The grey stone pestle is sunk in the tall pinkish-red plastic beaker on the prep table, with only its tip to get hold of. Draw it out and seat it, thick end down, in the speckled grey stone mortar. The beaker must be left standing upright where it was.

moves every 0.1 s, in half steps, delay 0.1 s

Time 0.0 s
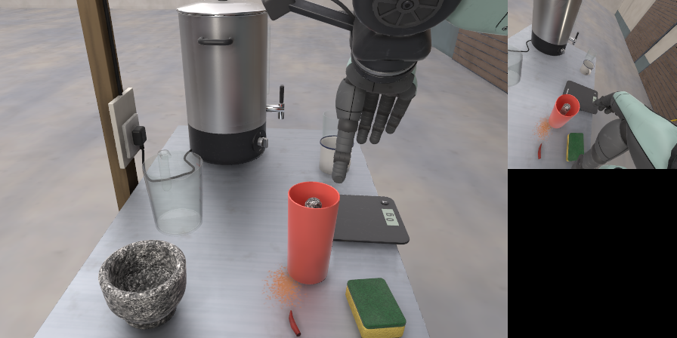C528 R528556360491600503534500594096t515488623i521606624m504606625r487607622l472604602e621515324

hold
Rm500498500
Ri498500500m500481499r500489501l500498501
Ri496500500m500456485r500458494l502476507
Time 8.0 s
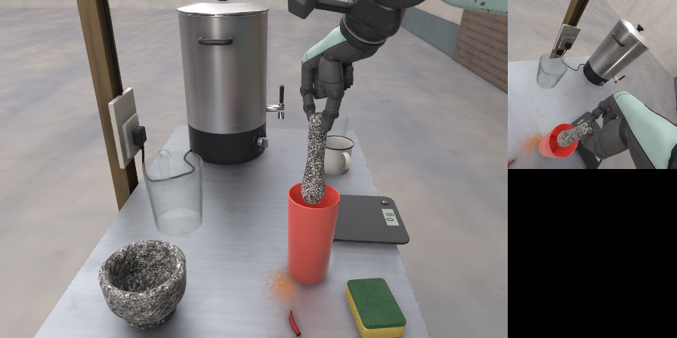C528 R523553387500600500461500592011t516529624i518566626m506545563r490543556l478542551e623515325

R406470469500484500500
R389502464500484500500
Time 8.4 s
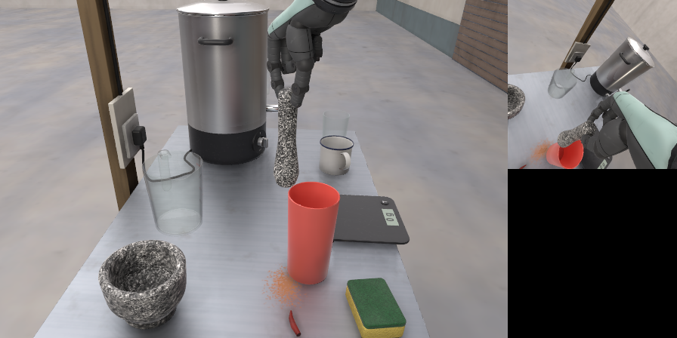C528 R509545382500600500453500588011t516529624i518566626m506545563r490543556l478542551e612516326

R385522460500486502500
R385522462500486502500
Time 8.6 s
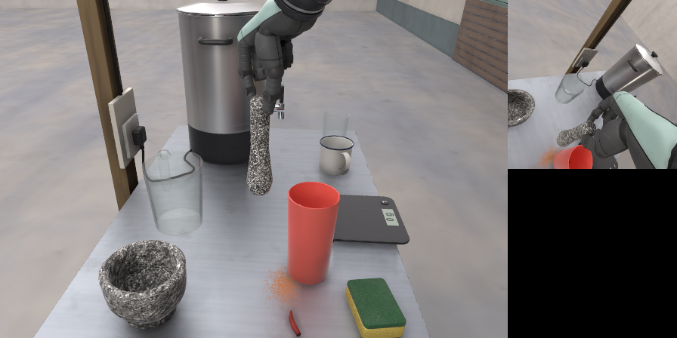C528 R499547379501600500450500586011t516529624i518566626m506545563r490543556l478542551e604518327

R385522464500486502500t505525490
R385522464500486500500
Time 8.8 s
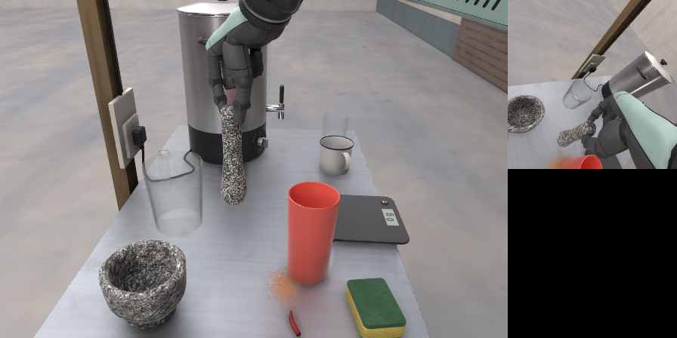C528 R487549375500600500445500584011t516529624i518566626m506545563r490543556l478542551e592522328

R387524464500486500500
R389528462500486502500
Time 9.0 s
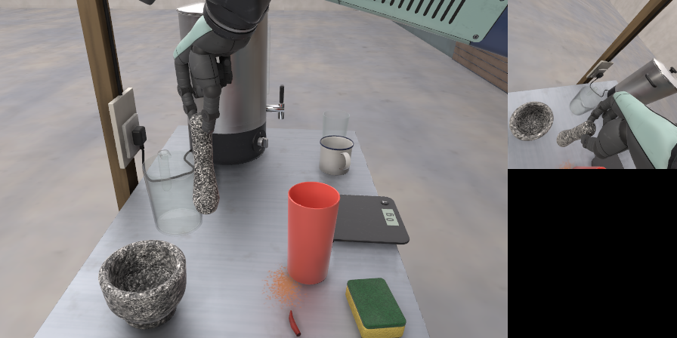C528 R480551372501600500443500582011t517530624i518566626m506545563r490543556l478542551e588524329

R395538463500488502500
R414554471500490502500
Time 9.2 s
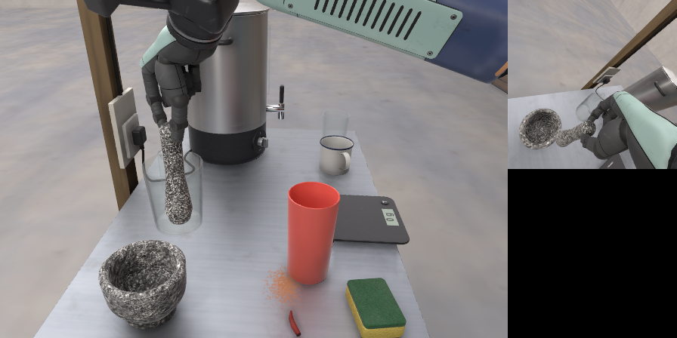C528 R468554368500600500438500579010t518530624i518566626m506545563r490543556l478542551e575530330

R434568479500492500500
R462566487
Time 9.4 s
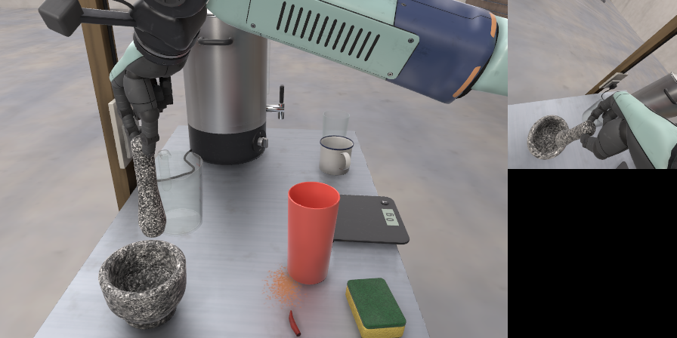C528 R460559366500600500436500577010t518530624i518566626m506545563r490543556l478542551e570534330

R480554492
R494532498
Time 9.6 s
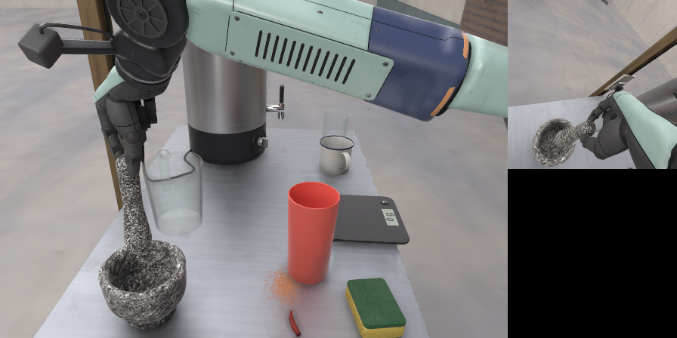C528 R457564365501600500435500576010t518530624i518566626m506545563r490543556l478542551e569535330

R498514500
hold
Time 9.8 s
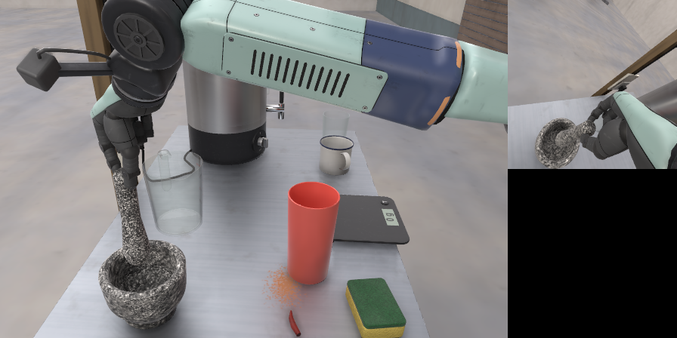C528 R457568365501600500435500576010t518530624i518566626m506545563r490543556l478542551e570534329

hold
hold
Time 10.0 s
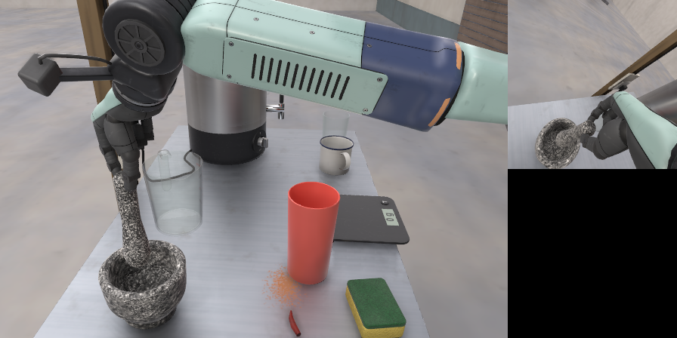C528 R457568365500600500435500576010t518530624i518566626m506545563r490543556l478542551e570534329

R502512500
R502528502
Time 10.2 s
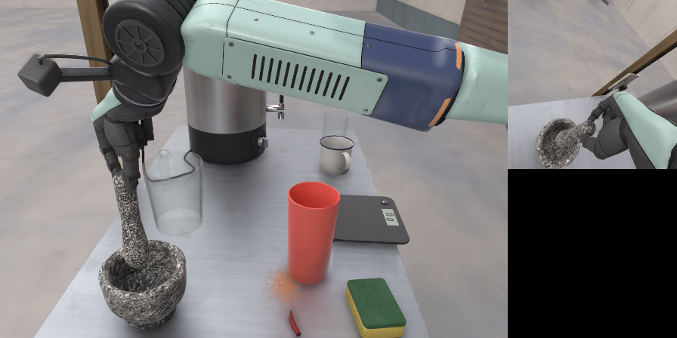C528 R457568365500600500435500576010t518530624i518566626m506545563r490543556l478542551e570534329

R504550502502500500500
R504568502
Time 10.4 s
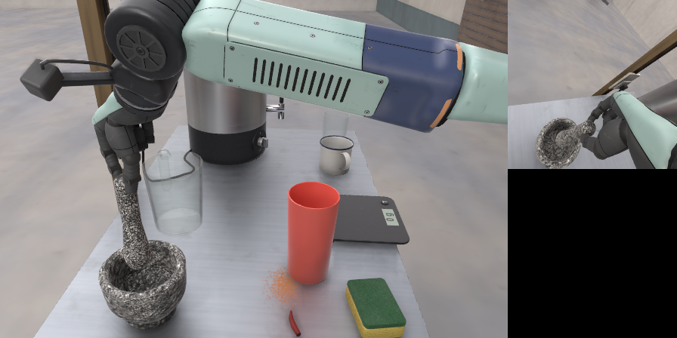C528 R457571365500600500435500576010t518530624i518566626m506545563r490543556l478542551e571534329

R504574500
R502572500
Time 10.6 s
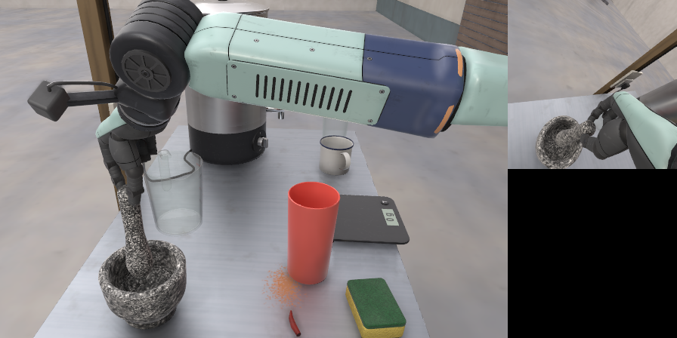C528 R457575365500600501435499576010t518530624i518566626m506545563r490543556l478542551e571533329

R500556500
R500542500
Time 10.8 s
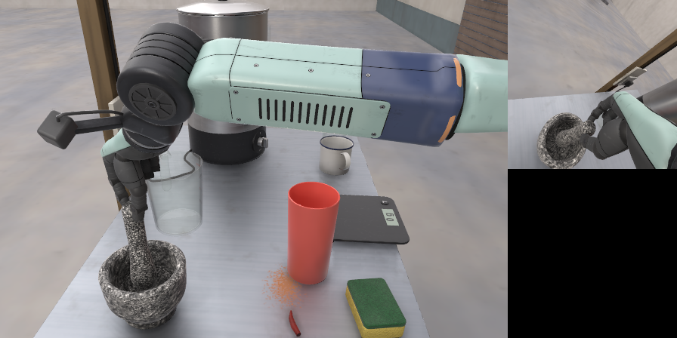C528 R457582365500600501435499576010t518530624i518566626m506545563r490543556l478542551e572533328

R500526500
R500518500
